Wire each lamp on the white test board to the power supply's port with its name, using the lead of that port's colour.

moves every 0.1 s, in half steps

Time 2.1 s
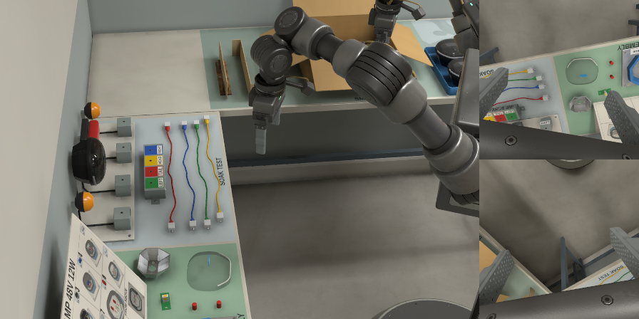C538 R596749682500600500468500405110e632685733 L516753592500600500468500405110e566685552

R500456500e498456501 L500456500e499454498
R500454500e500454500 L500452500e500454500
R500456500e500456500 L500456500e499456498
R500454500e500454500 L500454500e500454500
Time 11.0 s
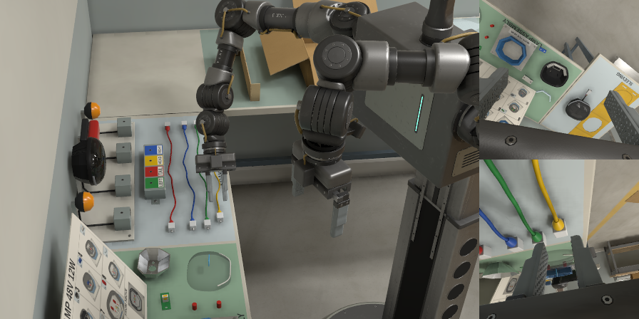C538 R485837630508571430599500511028e498740716 L532717486500600500548500412110e595647494

hold
hold
R503512491
R504526481e486516475
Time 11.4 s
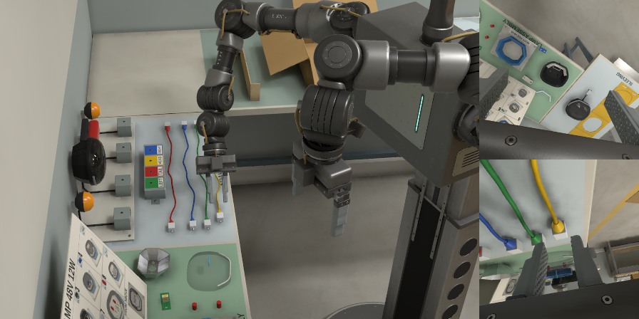C538 R486839629508571430599500511028e498740716 L532717486500600500548500412110e595647494

R505532475
R503528475
R505522478
R502518482500500500472
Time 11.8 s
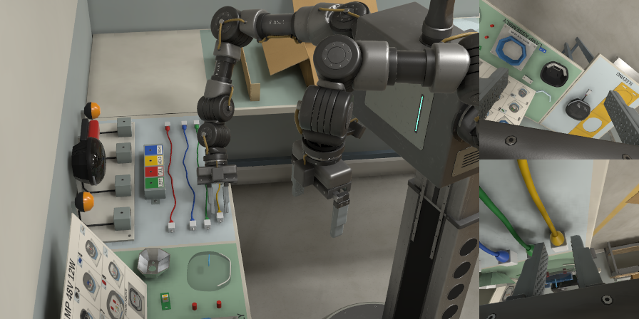C538 R487844624508571430599500511028e496744710 L532717486500600500548500412110e595647494

R502510489
hold
hold
R500500500
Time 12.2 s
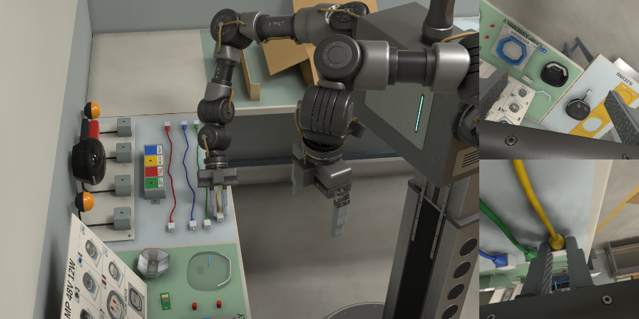C538 R487845623508571430599500511017e495746709 L532717486500600500548500412110e595647494

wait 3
R500486500
R500468500
R497446502503498501500
R490432507508494502500
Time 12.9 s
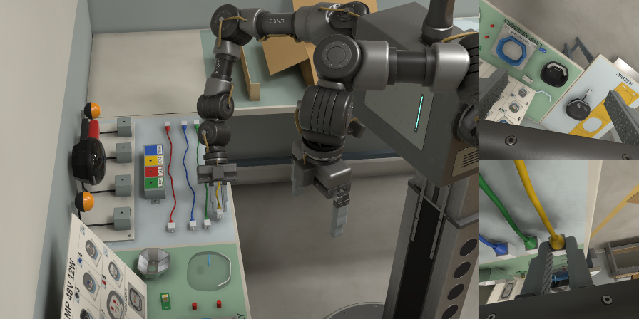C538 R486840624508571430599500511017e496742711 L532717486500600500548500412110e595647494

R469422515522480505500
R448420527539464508500e462414470
R430436536554450513500
R421454539561444520500
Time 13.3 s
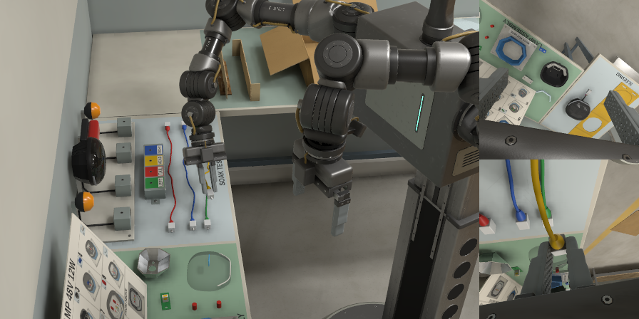C538 R480827627514582444596501527017e490728708 L532716486500600500548500412110e595647494

R417468542563442528500
R418476543561442535500
R418478546556440542500e465456406
R421478547551442546500e478478429 Le502500499
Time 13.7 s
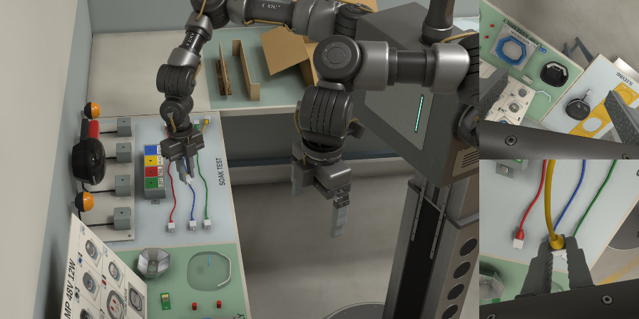C538 R462820636507599491576501565017e481717688 L532717486500600500548500412110e595647494

R420480545547442551500e487492454
R417484542542442554500e494496473
R414492539535442558500e499516498
R411498536530440561500e504526521
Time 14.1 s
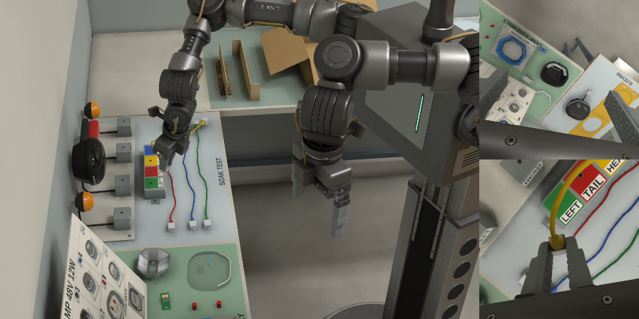C538 R446817644471595514545501589017e479716683 L532717486500600500548500412110e595647494

R408510531521442562500e515544550
R405520526515446560500e527560571
R413528523509462544500e526560562
R422528520505478530500
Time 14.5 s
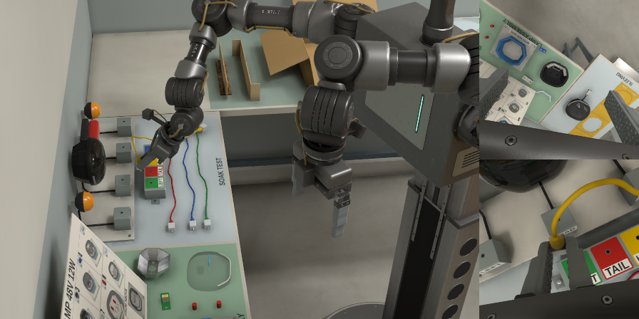C538 R429820649435576508512500599017e483726693 L532717486500600500548500412110e595647494

R438526511503488515500
R456522505
R467516500499498503500
R477512501e500516493
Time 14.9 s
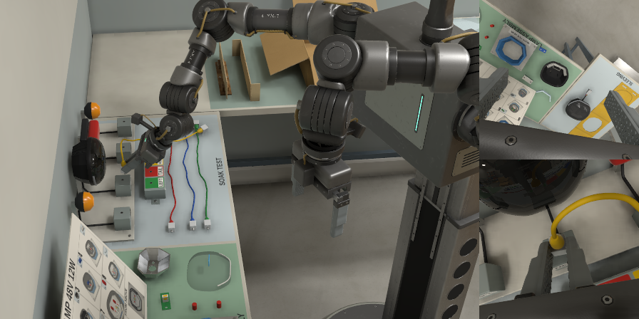C538 R419824651430571505507500600017e483730693 L532717486500600500548500412110e595647494

R488508503e502514499
hold
hold
hold
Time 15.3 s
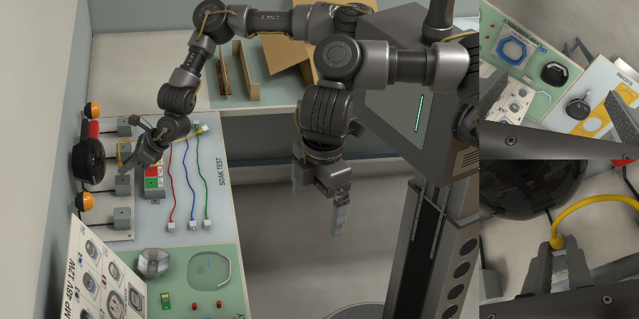C538 R417826651430571505507500600017e483731693 L532716486500600500548500412110e595648494

hold
hold
R500500500
hold
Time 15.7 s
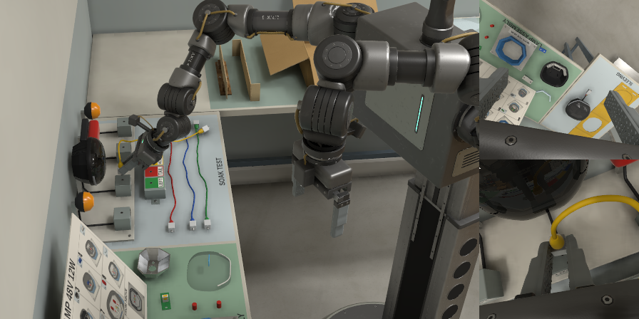C538 R417826651430571505507500600017e483731693 L532717486500600500548500412110e595648494

hold
hold
hold
R502502499
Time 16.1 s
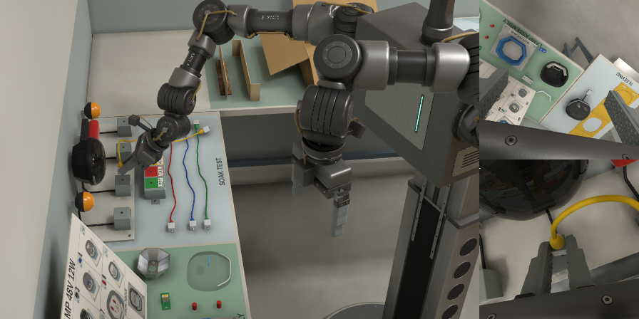C538 R417826651430571505507500600017e483731693 L532717486500600500548500412110e595648494

R502508496
R501518497
R501528497
R500532500
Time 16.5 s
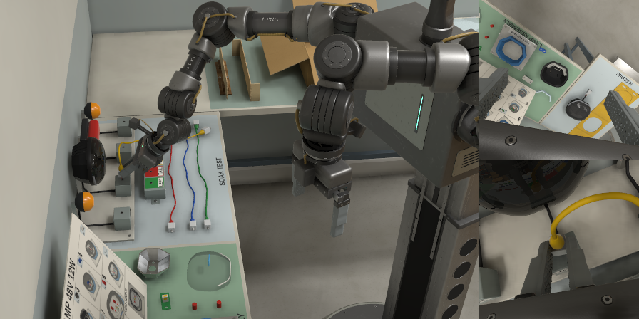C538 R417829651430571505507500600017e483733691 L532717486500600500548500412110e595648494

R500534500
R500536500
R500538500
R498536501
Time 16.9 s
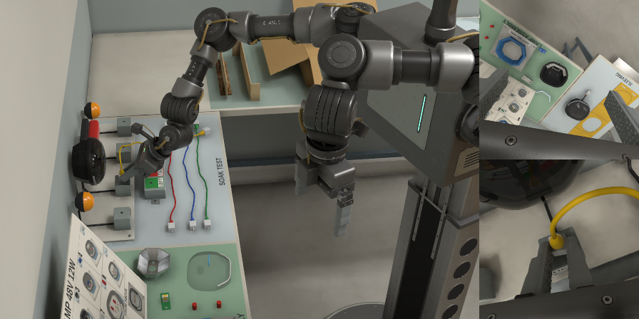C538 R417832651428569505508500600017e483736689 L533716486500600500548500412110e595647494

R500534500
R501536502
hold
hold
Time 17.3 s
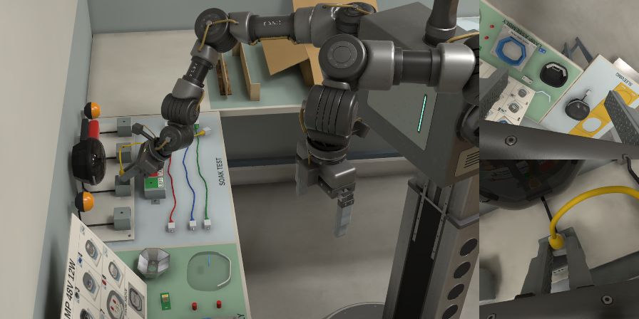C538 R417832651427568505508500600017e483737689 L533716486500600500548500412110e595648494

hold
R500522500
R500508500501498490511
R500506500
hold
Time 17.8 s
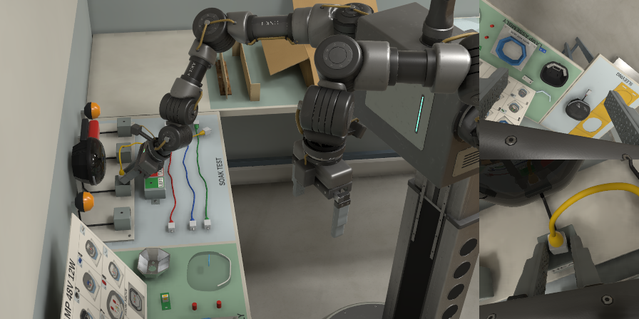C538 R417833651429570505507500600026e483736690 L532717486500600500548500412110e595648494

hold
R506492501500500500500
R512486500
R519480500
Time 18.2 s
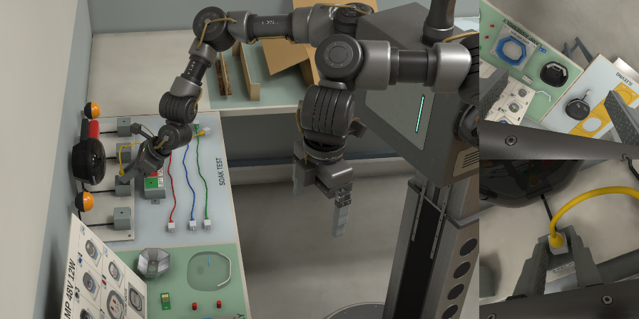C538 R417832651430571505507500600028e483735690 L532716486500600500548500412110e595647494

R525470498
R535462499
R556460495
R579464497
